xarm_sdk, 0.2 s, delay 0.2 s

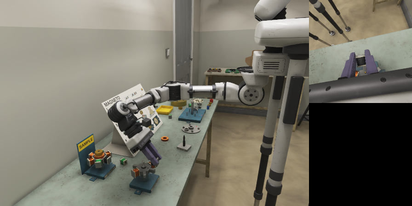R 549 400 121, -64 0 -77, 1 100 0, 21. Base. Camera 295 989 551, 37 -87 -31, -92 -38 -4
arm.set_servo_cartesian([548.8, 399.6, 121.1, -179.9, -39.7, 179.7])
arm.set_gripper_position(164)
base.move(0.0, 0.0, 0.0)

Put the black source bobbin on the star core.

arm.set_servo_cartesian([529.4, 400.5, 90.0, -179.9, -39.8, 179.6])
arm.set_gripper_position(4)
